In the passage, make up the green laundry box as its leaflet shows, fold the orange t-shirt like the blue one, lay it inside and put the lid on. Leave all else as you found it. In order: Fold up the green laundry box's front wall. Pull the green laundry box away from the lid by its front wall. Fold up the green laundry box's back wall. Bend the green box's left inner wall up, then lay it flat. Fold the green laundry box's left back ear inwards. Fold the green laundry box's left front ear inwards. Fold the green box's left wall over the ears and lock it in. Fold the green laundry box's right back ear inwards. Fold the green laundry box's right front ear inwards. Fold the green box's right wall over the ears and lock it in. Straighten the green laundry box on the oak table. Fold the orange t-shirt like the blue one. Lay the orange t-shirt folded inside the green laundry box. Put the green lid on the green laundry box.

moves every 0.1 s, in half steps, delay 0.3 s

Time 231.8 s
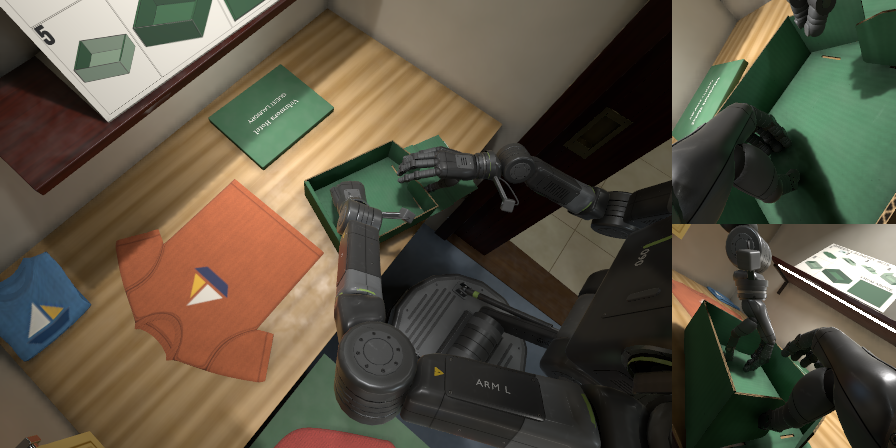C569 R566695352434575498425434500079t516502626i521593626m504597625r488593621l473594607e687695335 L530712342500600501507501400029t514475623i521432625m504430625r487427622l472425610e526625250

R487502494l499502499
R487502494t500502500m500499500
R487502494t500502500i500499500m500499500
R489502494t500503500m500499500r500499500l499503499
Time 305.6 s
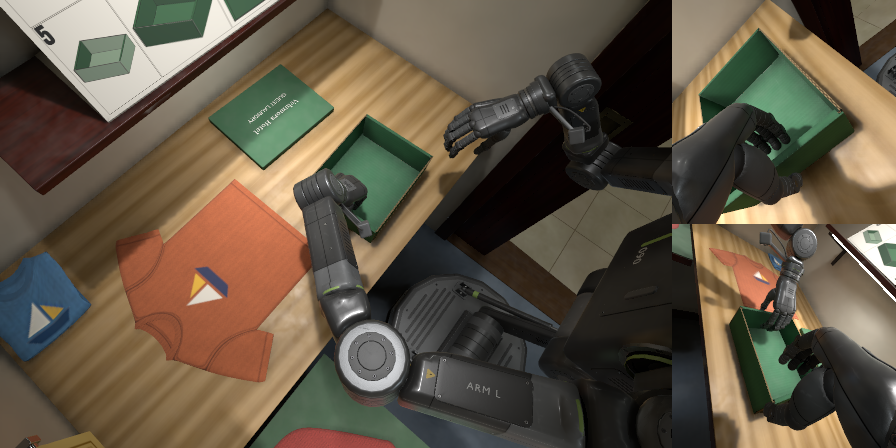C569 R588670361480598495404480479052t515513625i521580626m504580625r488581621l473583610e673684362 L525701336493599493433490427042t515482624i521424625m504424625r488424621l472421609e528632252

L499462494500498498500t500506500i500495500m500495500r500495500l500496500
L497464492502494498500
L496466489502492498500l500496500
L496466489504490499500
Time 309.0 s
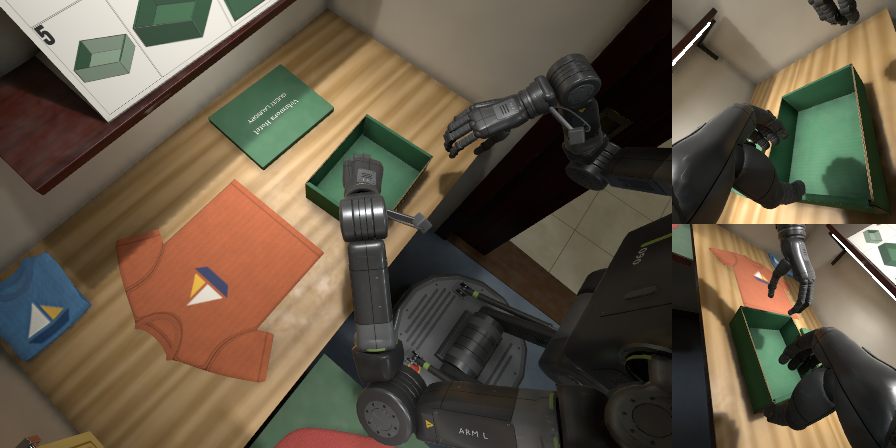C569 R588671361480598495404480479052t515513625i521580626m504580625r488581621l473583610e673684362 L531677338495598521486520403057t515489624i521418625m504417625r488417621l472415609e541666237

L431512416503446495500e552542471
L439514415503450495500e548536472
L448516420501456496500e542530475
L459514428500462498500e535524478
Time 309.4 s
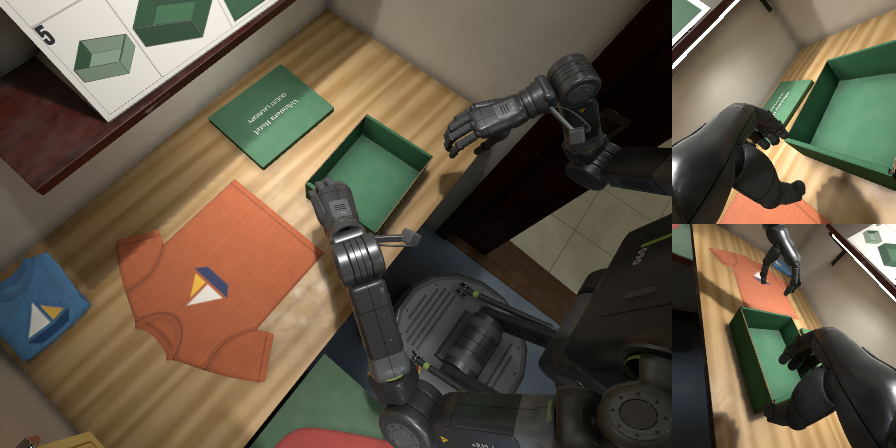C569 R588670360480598495404479479052t515513625i521580626m504580625r488581621l473583610e672684363 L516679325490596525524526407057t515489624i521418625m504417625r488417621l472415609e552678231

L467512439500470498500e528516483
L478508453498476500500e522512486
L487504470498486500500e513506492
L496500487498494500500
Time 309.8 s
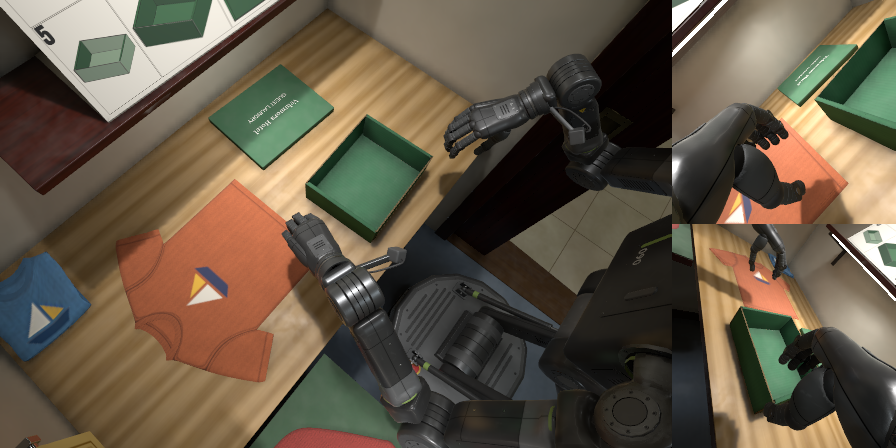C569 R588670360480598495404480479052t515513625i521580626m504580625r488581621l473583610e673684363 L506682309486596522551526418057t515489624i521418625m504417625r488417621l472415609e560684226

hold
L500500502500500500500
hold
hold
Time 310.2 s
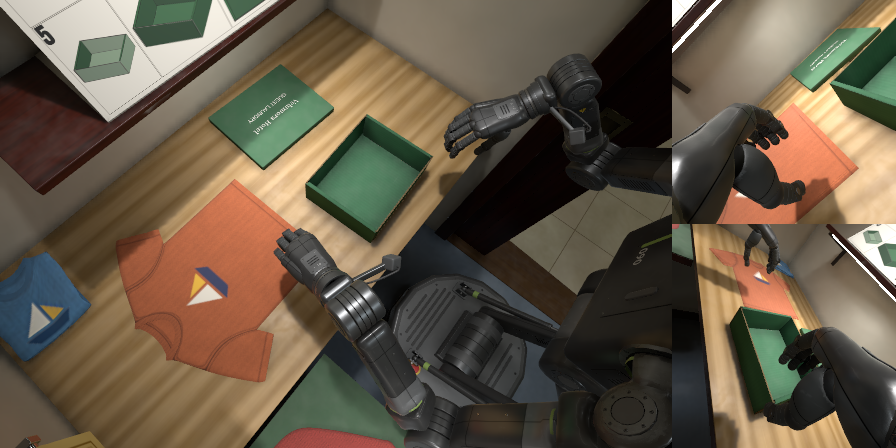C569 R588670360480598495404479479052t515513625i521580626m504580625r488581621l473583610e673684362 L503683303484597520559526423057t515489624i521418625m504417625r488417621l472415609e563686224

hold
hold
L502498502
hold
L500498502
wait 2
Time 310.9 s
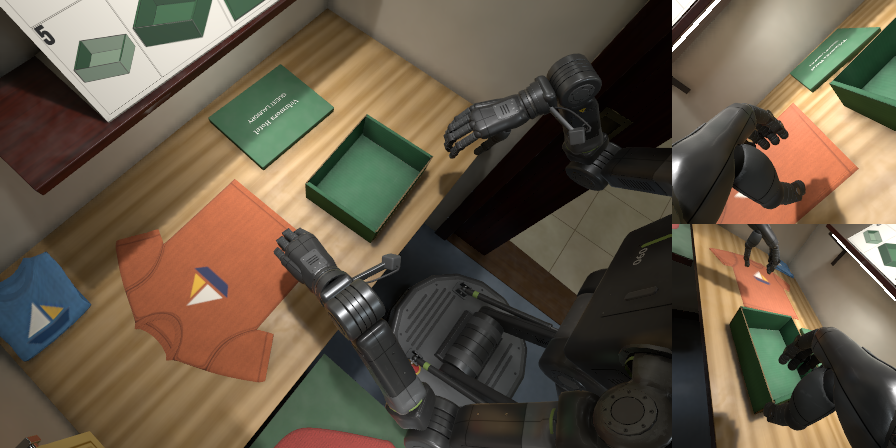C569 R588670360480598495404480479052t515513625i521580626m504580625r488581621l473583610e673684362 L503683304484597521558526423057t515489624i521418625m504417625r488417621l472415609e563686224

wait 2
R499498496500498502500
R494498491501494504500
R487496484501488508500
R480494477500484512500e498500498
R474492468501480516500e500500502
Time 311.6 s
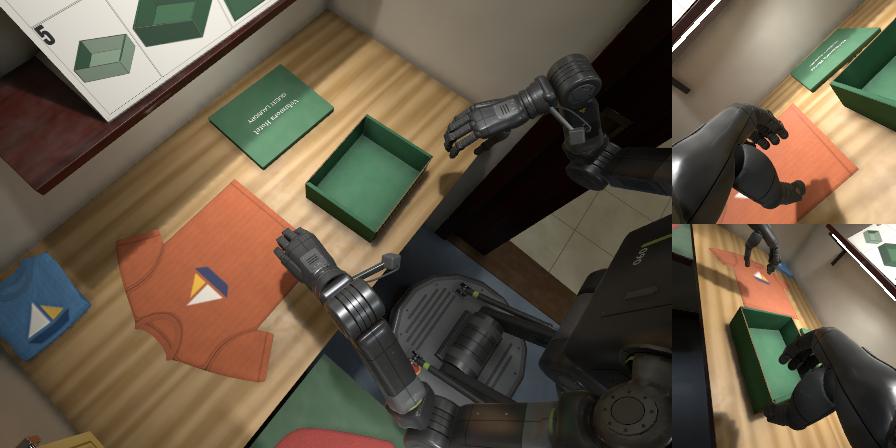C569 R588670360480598495405479479052t515513625i521580626m504580625r488581621l473583610e673684362 L503683304484597521558526423057t515489624i521418625m504417625r488417621l472415609e563686224

R471490460499476520500e503498504
R468486453498472525500e500500502
R465484447497470529500e500498502
R462482442495468533500e500500500
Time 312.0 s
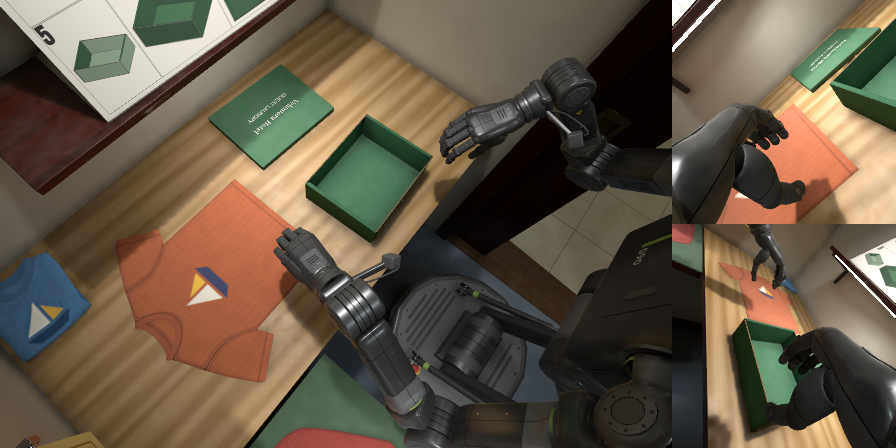C569 R584670356473596494409473469052t515513625i521580626m504580625r488581621l473583610e672684362 L503683304484597521558526423057t515489624i521418625m504417625r488417621l472415609e563685224

R461478438494468536500e500500500
R463474435493472540500e500500500
R463470435489476542500e500500502
R463466437485480545500e502500502
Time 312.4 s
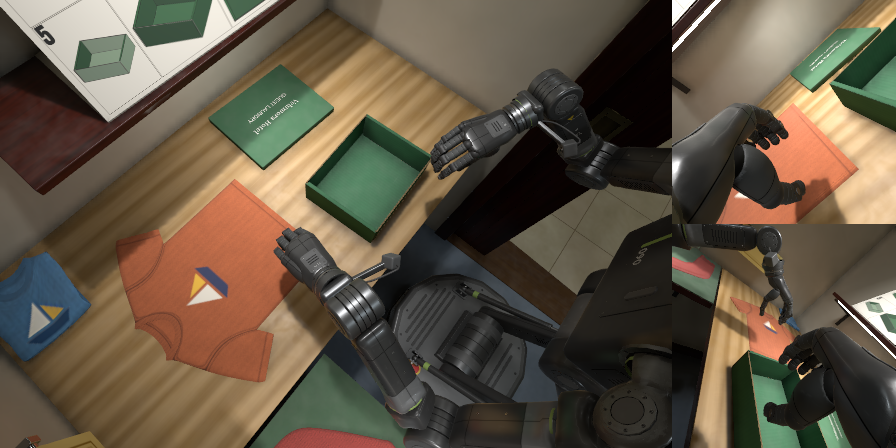C569 R576666345458589485424456452052t515513625i521580626m504581625r488581621l473583610e672684363 L503683304484597521558526423057t515489624i521418625m504417625r488417621l472415609e563686224

R466462445481486544500e502500500
R468460455477494542500e504500497
R468460467473504541500e505504495
R468460481470514540500e507504493
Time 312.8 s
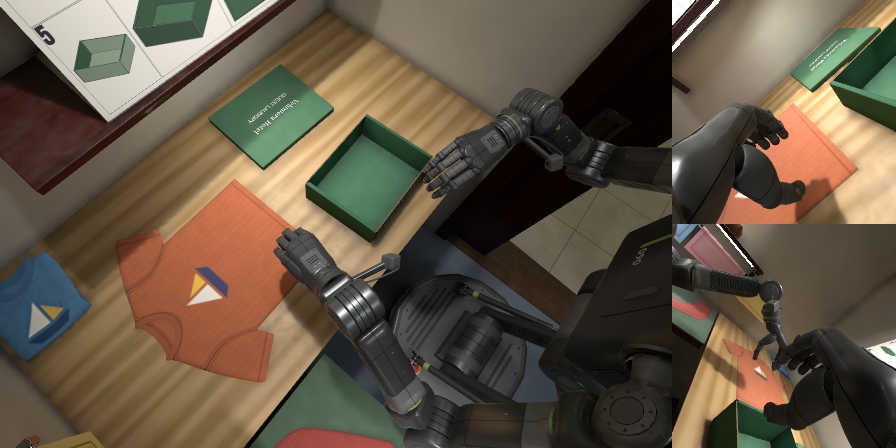C569 R568660332439573471449435444052t515513625i521580626m504581625r488581621l473583610e671684363 L503683304484597521558526423057t515489624i521418625m504417625r488417621l472415609e563686224

R471462499467522534500e510508490
R476462516464530528500e512508488
R479468532461536523500e513510484
R484472547460542517500e515512481
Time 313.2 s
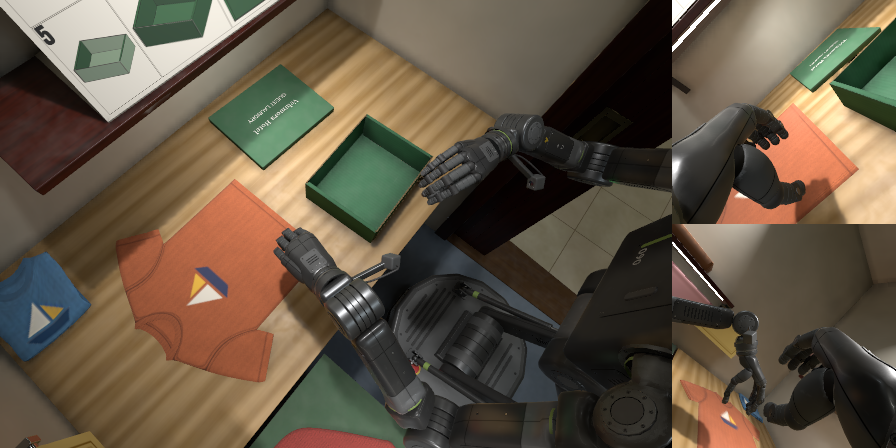C569 R560651324421548461470415457052t515513625i521580626m504581625r488581621l473583610e672684363 L503683304484597521559526423057t515489624i521418625m504417625r488417621l472415609e563686224

R488480561457548509500e513514480
R493488568456550505500e509512480
R496498572455550498500e503510483
R498502571459546495500
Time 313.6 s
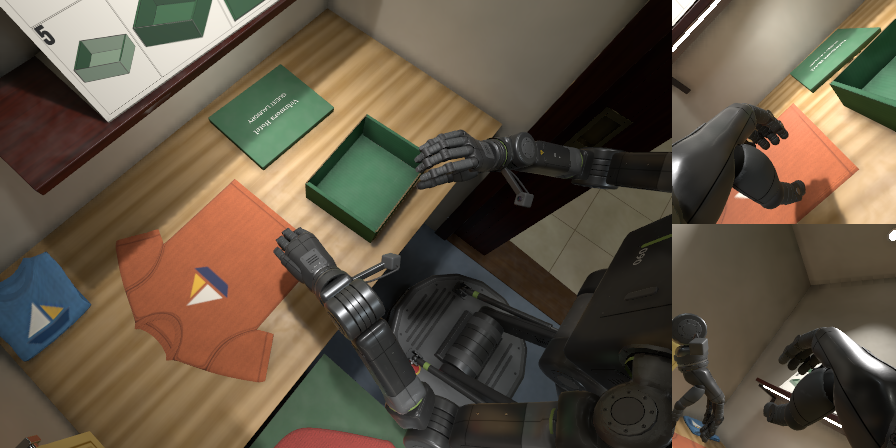C569 R555644330407525472478403487052t515513625i521580626m504581625r488581621l473583610e675685360 L503683304484597521558526423057t515489624i521418625m504417625r488417621l472415609e563685224

R495512568459544487500
R492516558462540482500
R487522545465536475500e463494506
R485528531469530471500e454488514
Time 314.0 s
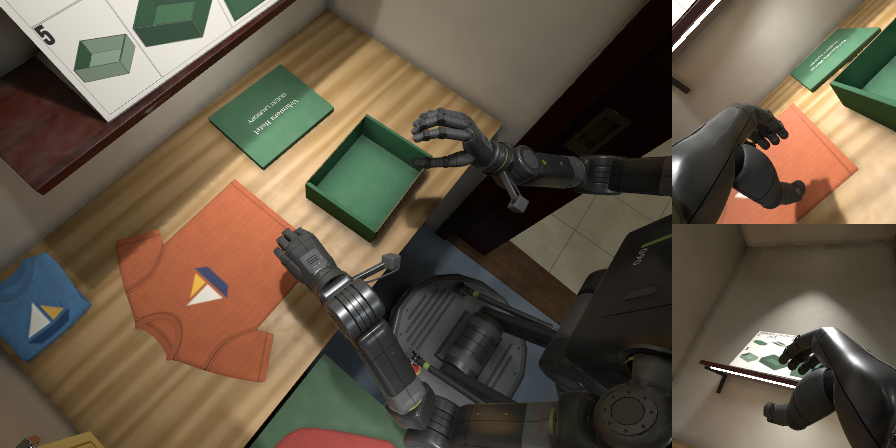C569 R554644345402521498479405523052t515513625i521580626m504581625r488581621l473583610e676687357 L503683304484597521558526423057t515489624i521418625m504417625r488417621l472415609e563686224

R485536517474524464500e448484517
R489540504477520459500e448482517
R493544497482516456500e448478517
R501548492486512454500e452478518
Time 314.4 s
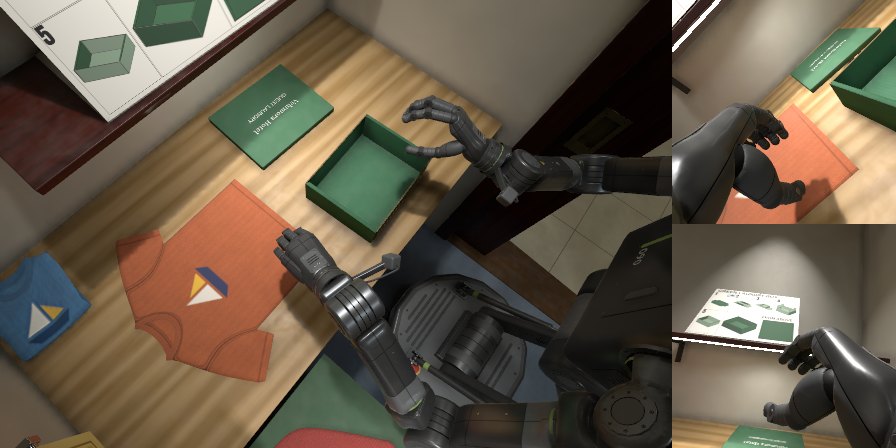C569 R551649355408537514474418551052t515513625i521580626m504581625r488581621l473583610e669686358 L503683304484597521558526423057t515489624i521418625m504417625r488417621l472415609e563686224

R509554490490510451500e458480515
R516554489494508452500e464480514
R525554492496508454500e469482511
R529554493496508454500e475484510
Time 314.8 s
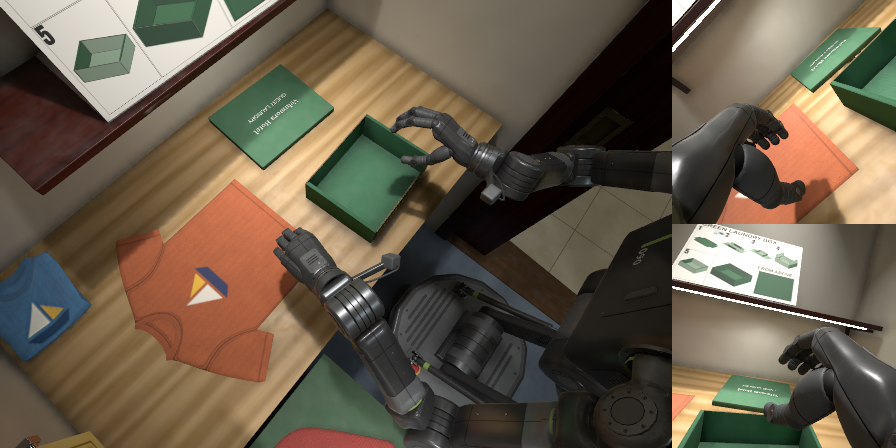C569 R550659355425564517460435565052t515513625i521580626m504581625r488581621l473583610e660683361 L503683304484597521559526423057t515489624i521418625m504417625r488417621l472415609e563685224

R534550494497506456500e479488506
R536542496500506462500e483488505
R536538498500506465500e487492506
R532530499501504471500e489492504
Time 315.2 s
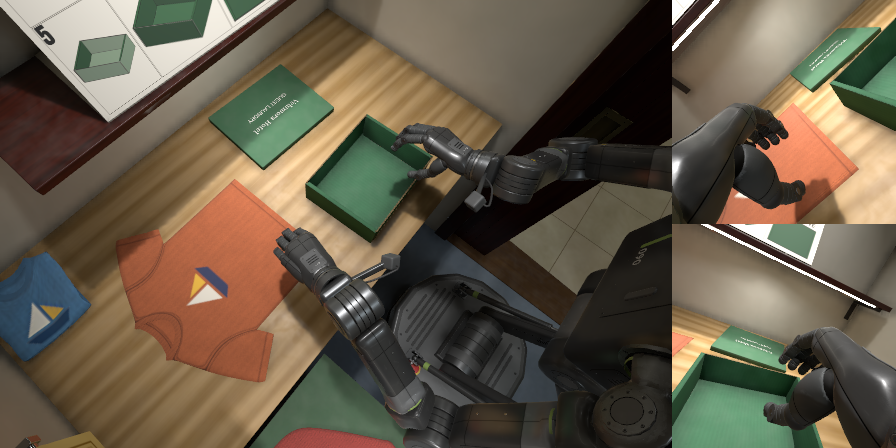C569 R555672353450585518445453569052t515513625i521580626m504581625r488581621l473583610e654679364 L503683304484597521559526423057t515489624i521418625m504417625r488417621l472415609e563686224

R528524499500504476500e490494504
R524518498501502480500
R516510499500502486500
R510506500501502492500
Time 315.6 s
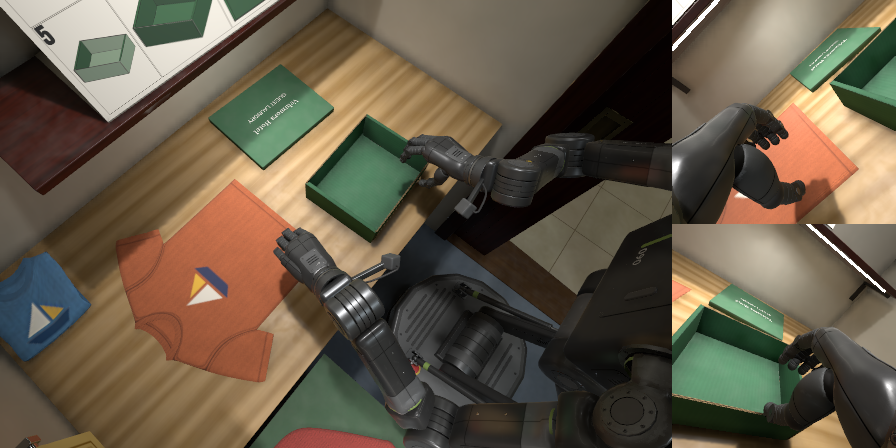C569 R563680352472594519438467572052t515513625i521580626m504581625r488581621l473583610e651677365 L503683304484597521559526423057t515489624i521418625m504417625r488417621l472415609e563686224

hold
hold
hold
hold
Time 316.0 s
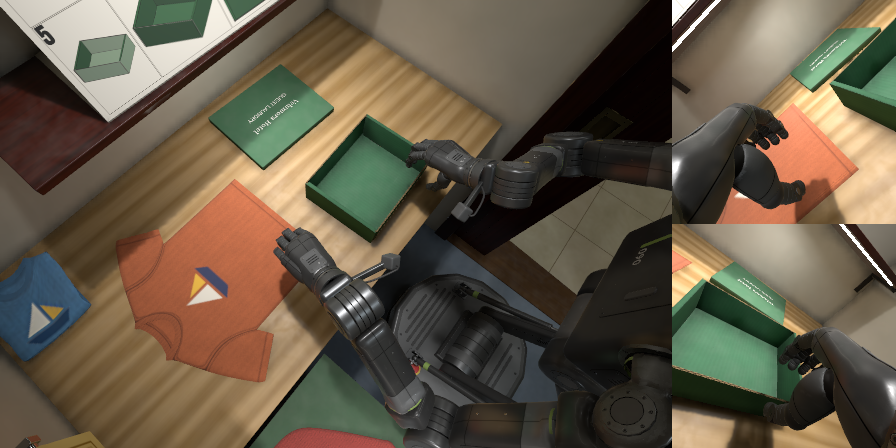C569 R566683352482596520436474573052t515513625i521580626m504581625r488581621l473583610e650677365 L503683304484597521559526423057t515489624i521418625m504417625r488417621l472415609e563686224

hold
R502498502
R503498504
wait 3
B502502502
B508509507
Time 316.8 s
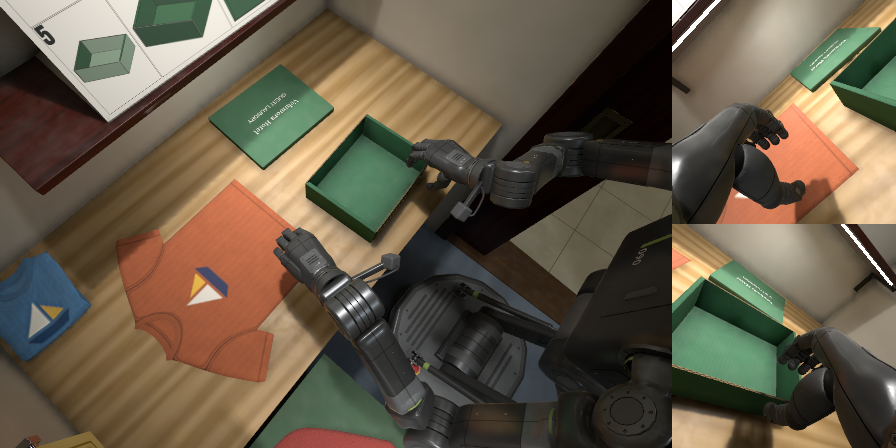C569 R567683353483597520437474573052t515513625i521580626m504581625r488581621l473583610e650677365 L503683304484597521559526423057t515489624i521418625m504417625r488417621l472415609e563686224

B516520515
B525531524
B532540531
B537546536
B539550538
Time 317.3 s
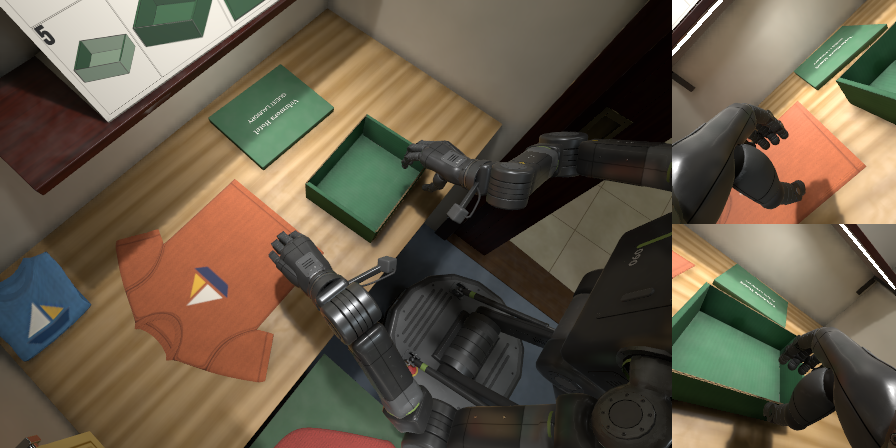C569 R562683351482596519435473571052t515513625i521580626m504581625r488581621l473583610e644677364 L499682301483597520560526424057t515489624i521418625m504417625r488417621l472415609e560686222

R502498500 B539550538
B536547536
B532541532
B525532526
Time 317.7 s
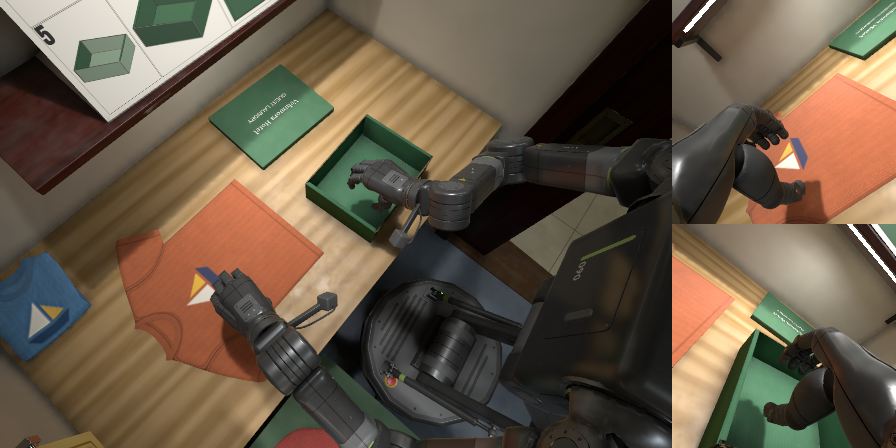C569 R530683336481597518428474565052t515513625i521580626m504581625r488581621l473583610e612677359 L472683281482597518567526431057t515489624i521418625m504417625r488417621l472415609e542686208

B518522518
B509510509
hold
hold
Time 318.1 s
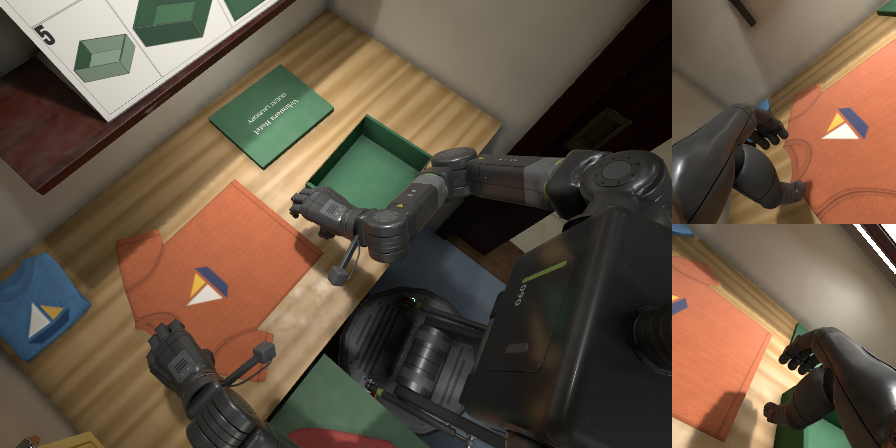C569 R502683320479597516422474558052t515513625i521580626m504581625r488581621l473583610e582677350 L450684259481597517574526437057t515489624i521418625m504417625r488417621l472415609e527686194

hold
hold
hold
hold
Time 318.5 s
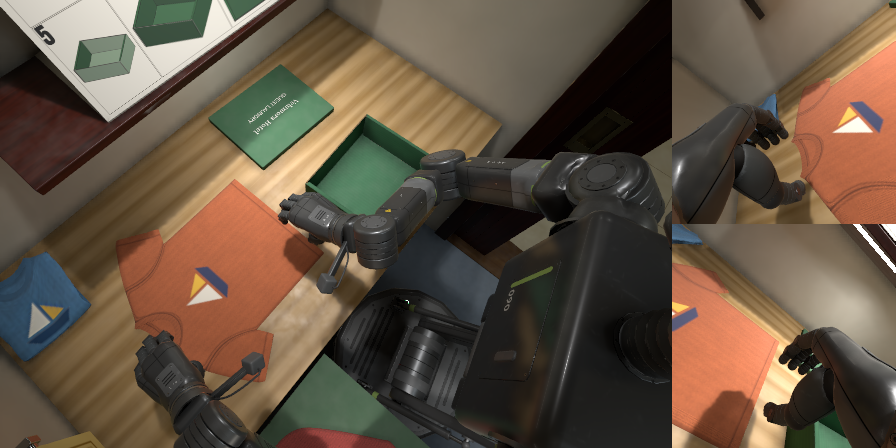C569 R500683318479596515422474557052t515513625i521580626m504581625r488581621l473583610e578677349 L449683256480597516574526438057t515489624i521418625m504417625r488417621l472415609e525686192

hold
hold
R499524506495502495500t500499500i500501500m500501500r500501500l500502500 L501522506495500495500
R495550509490502488500t500497500i500503500m500502500r500503500l500503500 L495548509490500488500
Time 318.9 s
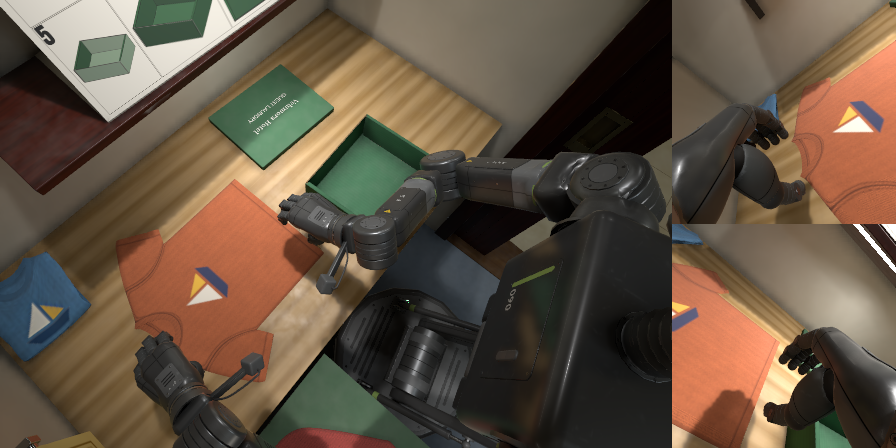C569 R499683318479597516422474556052t515513625i521580626m504581625r488581621l473583610e578677349 L448683256480597517574526438057t515489624i521418625m504417625r488417621l472415609e525686192

R492566512487502484500m500502500r500502500 L494564511487500484500
R492566512487502484500 L492564514487500484500
R492564512487504484500 L494564513487500486500
R495562509487504484500e507506495 L496562511487500486500
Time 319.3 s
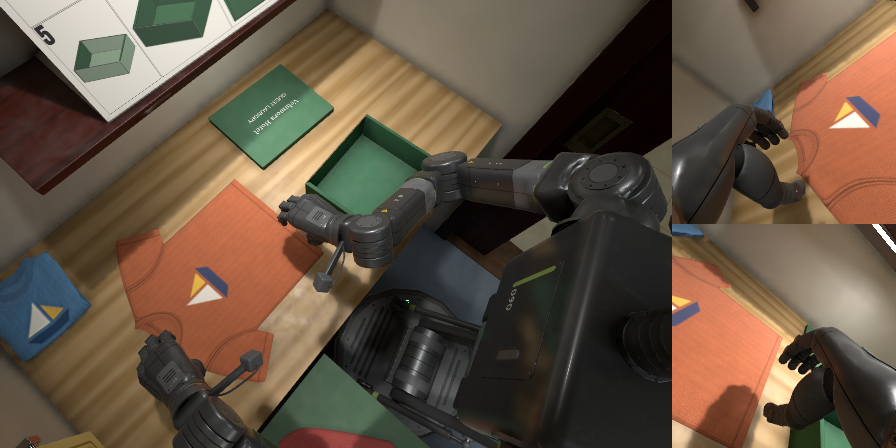C569 R499688318483598513421479558054t515512625i521581626m504581625r487582621l473585610e579678348 L448688256484598514575521438057t515489624i521418625m504417625r488417621l472415609e525686193

R497552507492502489500e506504499 L497552507490500490500
R499544506495500493500 L497542505493500493500
R498538502495500495500 L499536504495500495500
R498532502495500495500 L501532504495500495500
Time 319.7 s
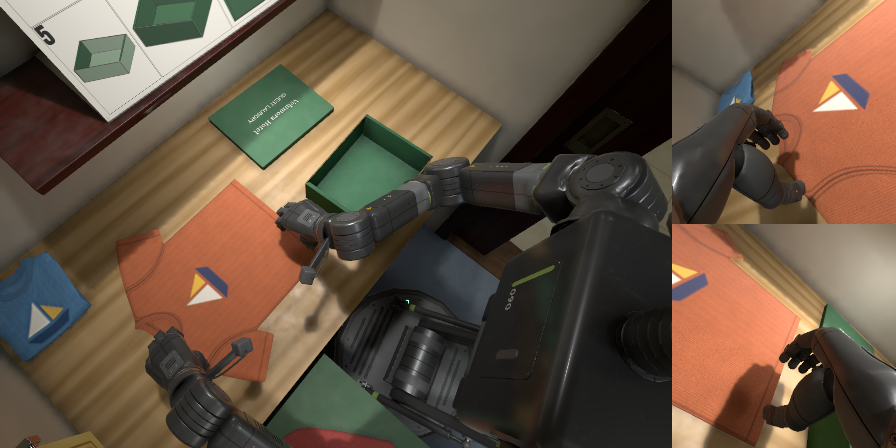C569 R497701320494600504421493561057t515511625i521583626m504583625r487583621l473586610e581680347 L446701258494600505577507436057t515489624i521418625m504417625r488417621l472415609e523685196

R500520500 L500520502
hold
L502498500
R502498502
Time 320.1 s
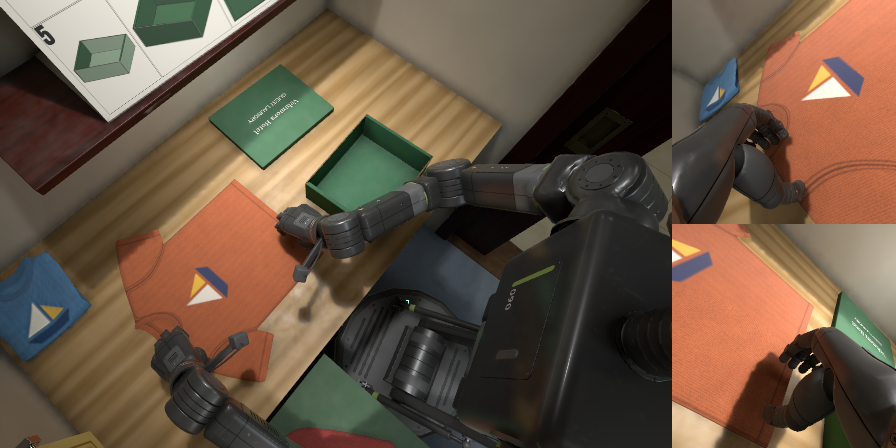C569 R497710321499600500421499561057t515511625i521583626m504583625r487583621l473586610e582681346 L446709259500600501577501436057t515489624i521418625m504417625r488417621l472415609e522685198

hold
hold
hold
R502502500 L502502500
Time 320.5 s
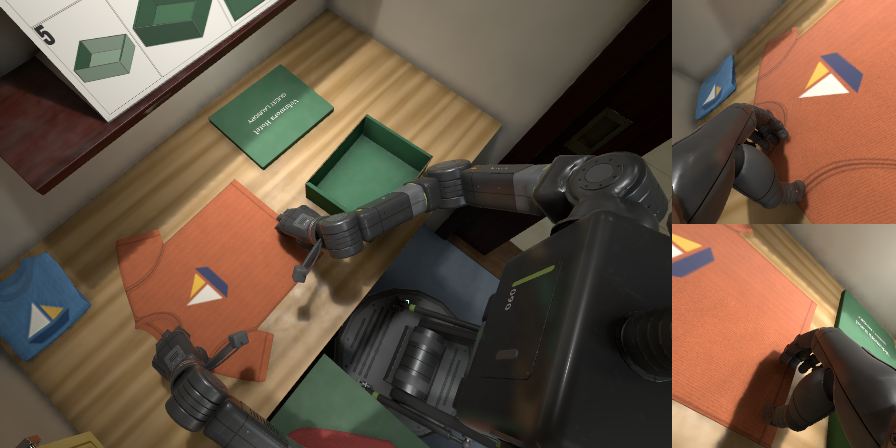C569 R497711321500600500421500561057t515511625i521583626m504583625r487583621l473586610e582681346 L446711259500600500577500436057t515489624i521418625m504417625r488417621l472415609e523685198

R502506500 L502506500
R502510500 L502508500
R502508500 L502508502
R502506500 L502506502
R502506500t500502500i500498500m500499500r500498500l500499500 L502506502t500498500r500502500l500503500
Rt501509500i500496500m500498500r500494500l500494500 L502508500t500493500i500503500m500501500r500506500l500506500
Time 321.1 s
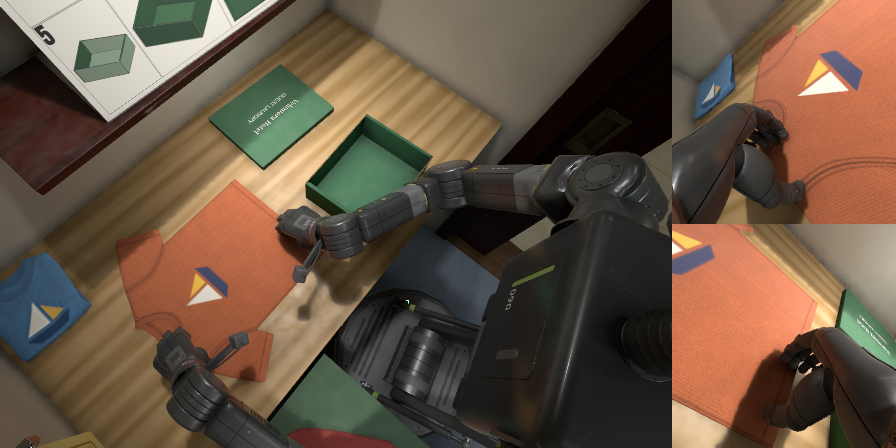C569 R497712321500600500421500561057t515511625i521583626m504583625r487583621l473586610e583682346 L446712259500600500577500436057t515489624i521418625m504417625r488417621l472415609e523686198

Rt501518498i500491499m500495499 Lt500488500i500505500m500503500
Rt502526496i500487499m500493499r500496500l500495500 Lt501484499i500507500m500504500l500503500
Ri500488499m500492499r500495500l500495500 Lt501483498i500508500m500505500r500502500l500502500
R500504502t501508498m500493500r500493500l500493500 Lt501484497i500510499m500506499r500504500l500504500
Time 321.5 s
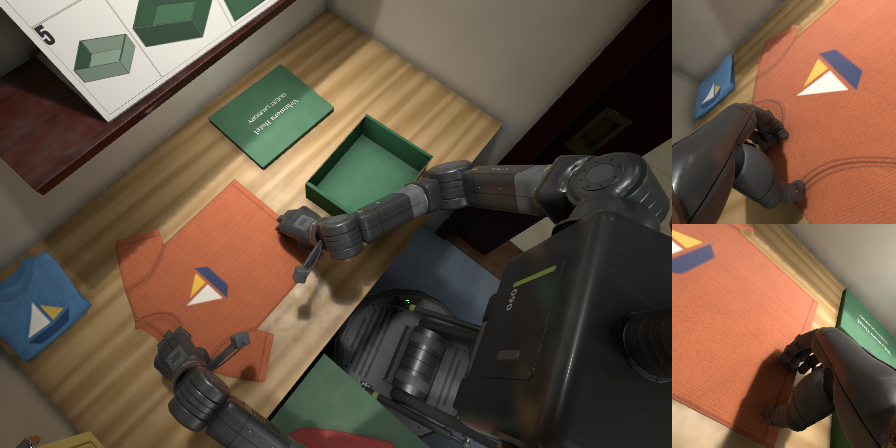C569 R497712320499600500421499561055t515512625i521582626m504582625r488581621l473583610e583682346 L446712259499600500577501436056t515488624i521418625m504418625r488420621l472418609e523686198

Rt500499500m500495500r500493500l500493500 Lt500492498i500507499r500504500l500505500
Rt499494502i500499500m500499501r500497500l500498500 L504506499t500501500i500503500m500502500r500502500l500502500
R504504499t499488503i500505501m500503501r500503500l500504500 Lt499510502i500498501m500499501r500498500l500498500
Rt499485503i500508501m500506501r500507500l500507500 Lt499515503i500496501m500498501r500496500l500496500
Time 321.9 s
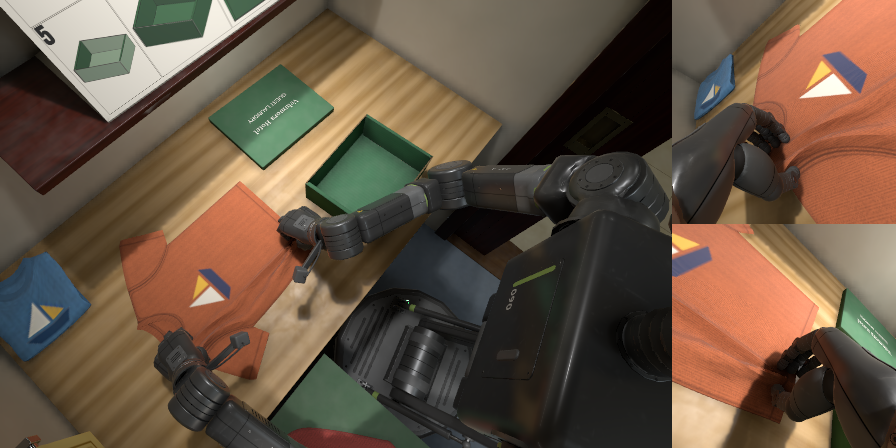C569 R496713321499600500421499561021t516536621i521570625m504573624r488574622l473575610e583682346 L446712259499600500577501436031t516470622i521426625m504423625r488424621l472422609e523686198

Rt499486502i500508501m500506501 Li501495501m500498501
Rt499488501i500507501m500505501 Lt500509501m500498501
Rt500489500i500504500 Lt500507501i501496501
Rt500491500i500503500m500503500 Lt500506500i500496500
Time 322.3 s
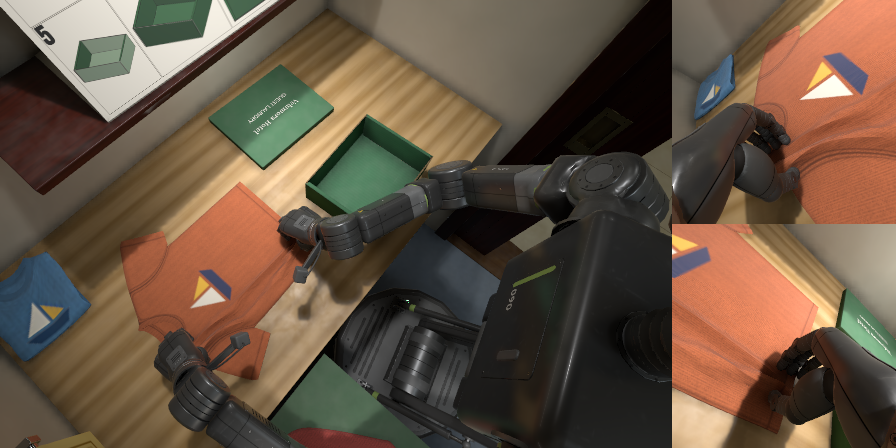C569 R497712321499600500421499561032t515526624i521572625m504573625r488574622l473576610e583682346 L446712259499600501577501436035t515476623i520427625m504425625r488424621l472422609e523686198

Rt500499500i500499500m500499500r500498500l500499500 Lt500501500i500499500r500503500l500502500
Rt501512499i500495499m500498499r500494500l500494500 Lt500498500i500501500m501500500r500502500
Rt502526496i500488498m500494499 Lt501490499i500506500m500502500r500506500l500506500
Rt503537489i500482496m500491498 Lt502481497i500510499m500505499
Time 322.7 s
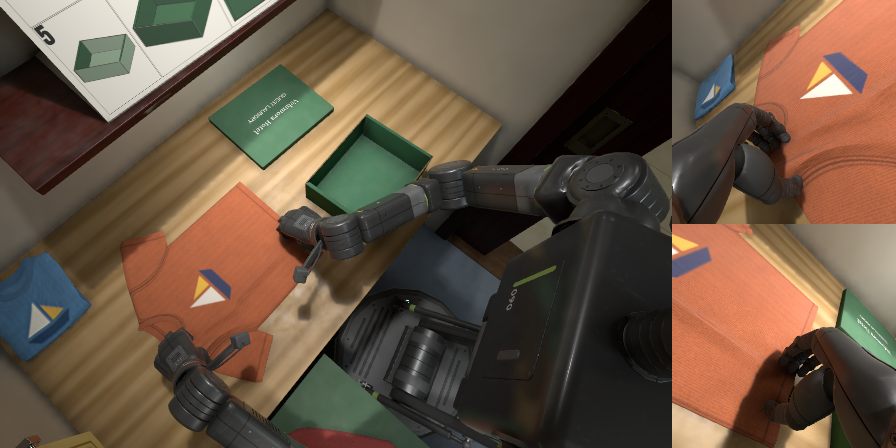C569 R497712321499600500421499561048t515515624i521578625m504577625r488577622l473579610e583682346 L446712259499600500577501436045t515483624i521424626m504424625r488423621l472421609e523686198

Rt503530489i499484496m500491498r500497500l500497500 Lt502473493i499515497m500507498l500504500
Rt501513496i500490498m500493499r500495500l500495500 Lt502474492i499516496m500509498r500504500l500504500
R502502500t499496504i500497501m500497501r500494500l500494500 Lt501489497i500509498r500505500l500505500
R502504500t499492504i500499501r500494500l500494500 L502504500t500503502i500502500m500503501r499506500l500506500
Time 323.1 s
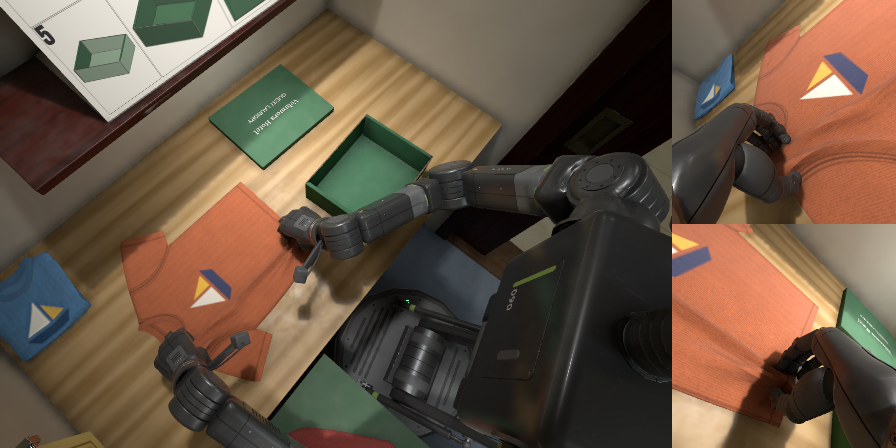C569 R497713321499600500421499561016t517538620i521566623m504571624r488571622l473573610e583682346 L446712259499600500577501436033t516475623i521428625m504426625r488428621l472426609e523686198

Rt499491504i500500501r500495500l500495500 L502506500t499507504i500501501r499506500l500506500
Rt499493503m500499501r500496500l500496500 Lt499508503i500500501
Rt499493502i500502501m500500501 Lt499507502m500500501r500504500l500503500
Rt499494502r500498500 Lt499505502l500502500
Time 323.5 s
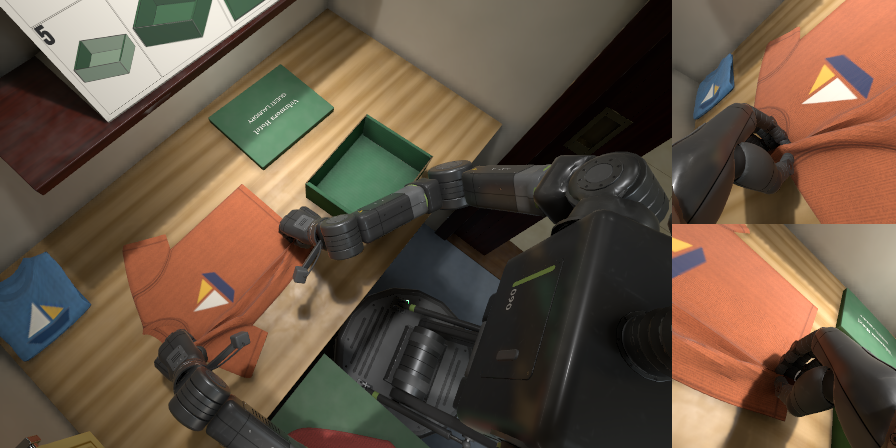C569 R497713321499600500421499561004t516544619i521561623m504565623r488565622l473567610e583682346 L446713259499600500577501436005t517457619i521438623m504434623r488434621l472432609e523686198

Rt499494502 Lt499504501i500498501
Rt500493502i500504501m500502501r500502500l500502500 Lt500505501i500497501m500498501r500498500l500498500
Rt500489502i500507501m500504501r500507500l500506500 Lt500508501i501493501m500496501r500493500l500493500
R502506500t499486502i500508501m500506501r500510500l500508500 Lt500510501i501491501m500495501r500490500l500491500
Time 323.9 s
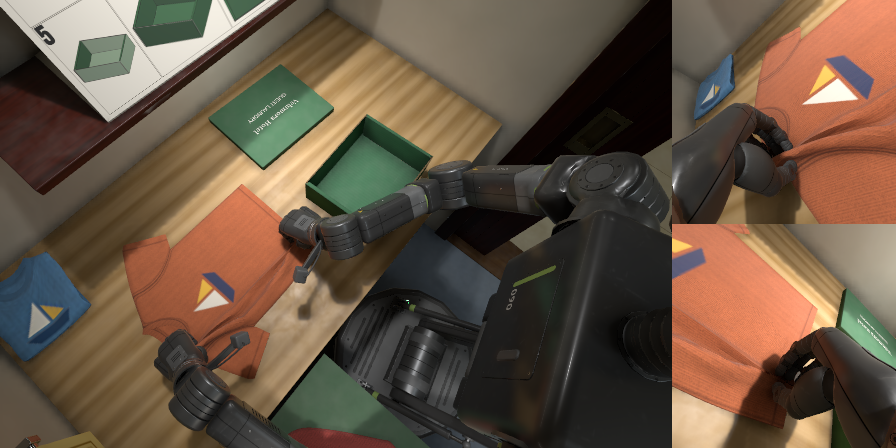C569 R496713321499600500421499561010t516538622i521561624m504564624r488561622l473563610e583682346 L446713259499600501577501436013t516465623i520439624m504435624r487439621l472437609e523686198

Rt499487502i500508501m500506501l500508499 Lt500509501i500491501m500495501l500493500
R502506502t499488502m500505501 Lt500508501i500493501m500495501
Rt500491502i501502501m500502501r500499500l500500499 Lt500505501i500496501m500498501r500501500l500501500
R502506502t500495502i501502501l500497500 Lt500501501i500497501m500498501
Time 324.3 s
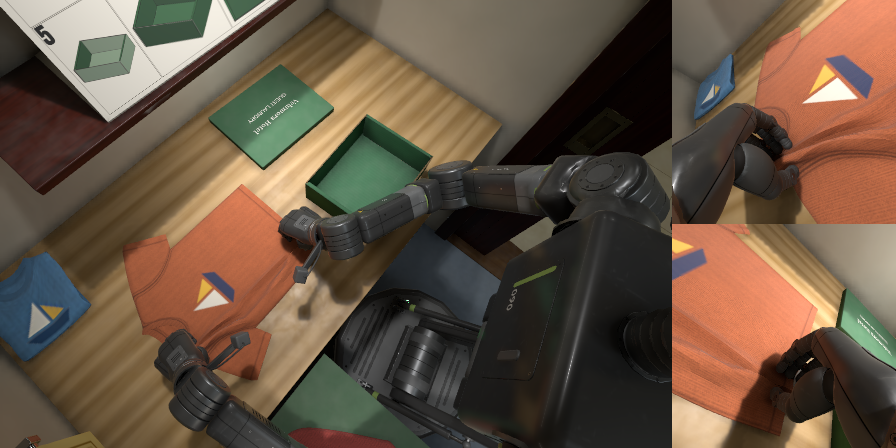C569 R497712320499600500421499561022t515531623i521567625m504568625r488569622l473570610e583682346 L446713259499600501577501436024t515472623i521434624m504432624r487431622l473430609e523686198

Rt500504500i500498500m500499500r500495500l500495500 Lt501491499i500502500m500502500r500505500l500505500
R502506500t501510498i500495499m500497499 L502508498t502481496i500508499m500504499
Rt501515496i499492498m500495499r500496500l500497500 Lt503473491i500513497m500507498
Rt502521493i499489497m500493498l500498500 L502506500t503473488i499516495m500509497r500503500l500503500
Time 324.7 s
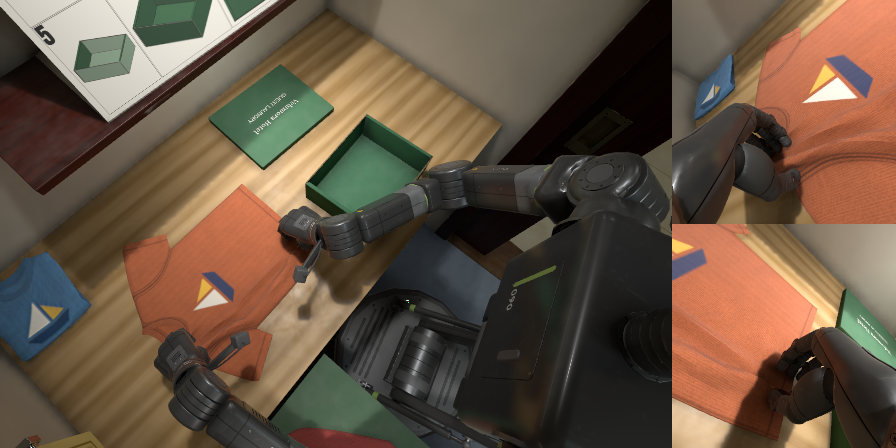C569 R497712321499600500421499561026t515528624i521569625m504570625r488569622l473570609e583682346 L446712259499600500577501436029t515475624i521431625m504431625r487431621l473429609e523686198

Rt502519492i499489497m500493498r500498500l500497500 L502506500t501484493r500504500l500504500
Rt502517493i500489497m500494499r500497500l500497500 Lt501489496i500509498m500505500
Rt501510496i500491498r500497500l500497500 Lt501492497i500508498r500503500l500503500
R502504500t501506498i500493498m500498500r500497500l500497500 L502508498t500496499i500507499m500503500r500503500l500502500
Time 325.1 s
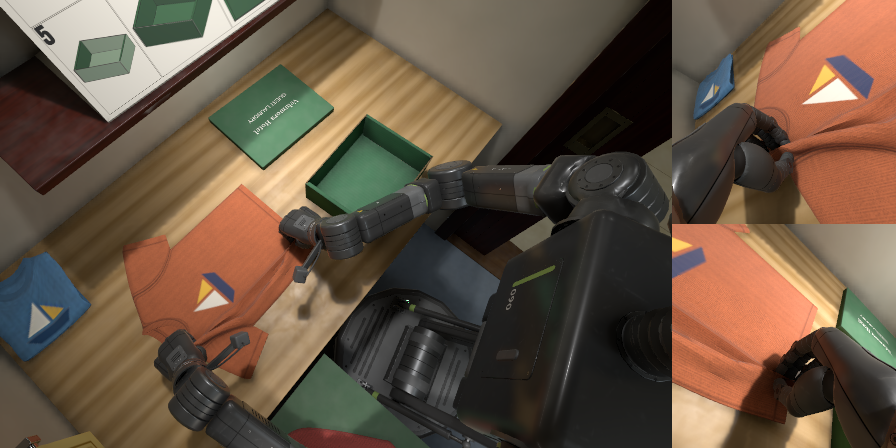C569 R497713321499600500421500561002t517545619i520561623m504563623r488564622l472567609e583682346 L446713259499600500577501436001t517454619i520439623m504437623r487436622l473434609e523686198

R500506500t500501500i500495499m500499500r500497500l500497500 L502508500t499499500i500505499r500503500l500503500
Rt499498502i500497500m500500501r500497500l500497500 Lt499502502i500503500m500501500
Rt499496502i500498500 Lt499503502i500502500r500502500l500502500
R502506500t499495502i500499500r499500500l500500501 Lt499505502i500501500r501500500l500499500
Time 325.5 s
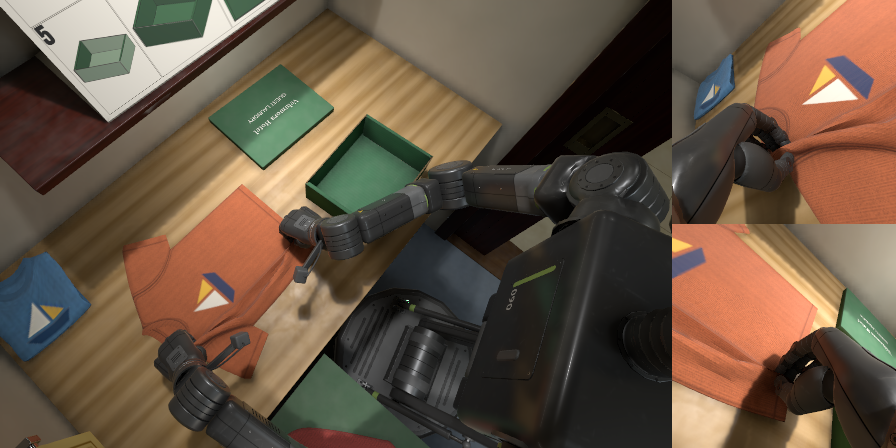C569 R497713321499600500421499561000t517546619i521561624m504560623r488561622l472563609e583682346 L446713259499600501577501436001t517455620i521439624m504439624r487440622l473438609e523686198

Rt499489503i500501501m500500501r500502500l500502500 Lt499509503i500497501m500500501r500498500l500498500
Rt499495502i500502501m500502501r500499500l500499500 Lt499502501i500499500m500499501r500501500l500501500
Rt500503499i500498499m500500501 Lt500492497i500504499m500501500r500501500
R502506500t501511496i500495498m500498499 Lt502482493i500508497m500504498
Rt502515494i500492497m500497498 Lt502481492i500510497m500505498
